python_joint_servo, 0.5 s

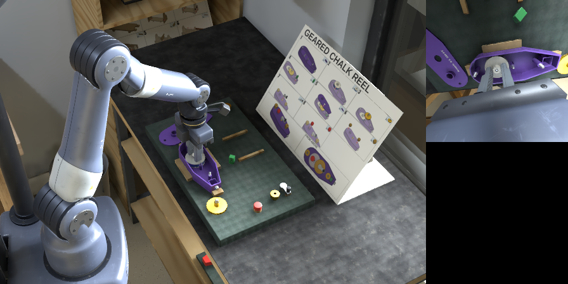R joints -34 29 99 0 52 10, 392 225 63, 0 0 -100, 40 -91 0, 21. Torso joints 491. Base. Camera 206 -934 1273, 14 69 -71, 98 -20 0
arm.servo_j([-0.592, 0.514, 1.721, 0.003, 0.900, 0.175])
arm.gripper.move(0.021)
torso.move(0.491)
base.move(0.000, 0.000, 0.000)

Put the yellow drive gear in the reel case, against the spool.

arm.servo_j([-0.474, 0.422, 1.752, 0.002, 0.962, -0.051])
